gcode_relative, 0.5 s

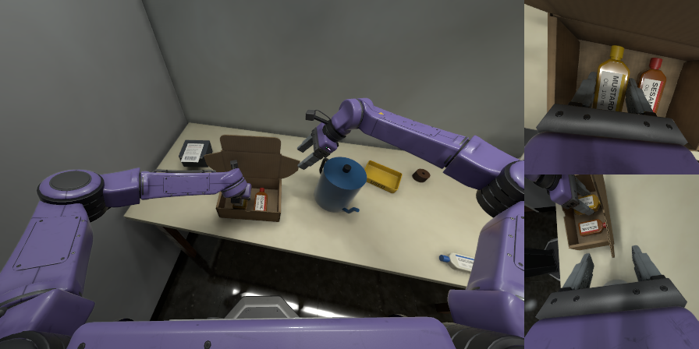R 580 -146 217, 6 53 -85, 100 -9 1, 70. L 531 77 44, 35 -4 -93, -10 -100 0, 53. Base. Camera 126 -1 702, 61 -1 -79, -1 -100 0

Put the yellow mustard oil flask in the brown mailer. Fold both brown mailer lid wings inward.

T2 G91 G1 X-0.4 Y-0.2 Z-9.3 A0.0 B0.0 C0.0 S50.0
